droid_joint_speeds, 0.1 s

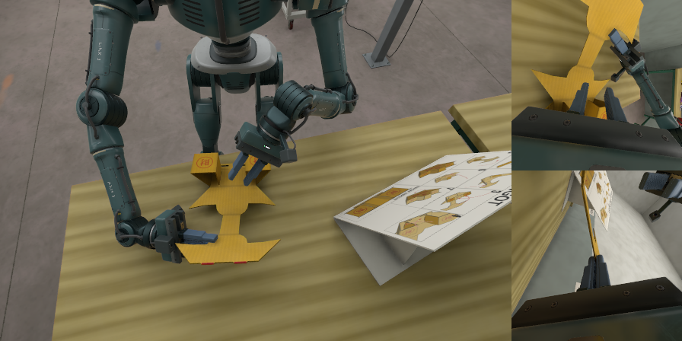R joints 58 16 -82 32 9 71 102, 604 -30 917, 18 96 21, -71 -2 71, 2. L joints 28 19 -30 119 41 -86 49, 466 34 950, 43 -55 -72, -13 -83 55, 30. Torso joints 397. Base. Camera 723 74 1469, -46 -1 -89, 2 100 -2

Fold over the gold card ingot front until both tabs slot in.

[0.00, 0.01, 0.00, 0.01, 0.00, -0.01, 0.00, 0.97, -0.60, 0.22, 0.72, 0.04, 1.39, 0.30, -0.46, 0.89, 0.000, 0.000, 0.000, 0.00]
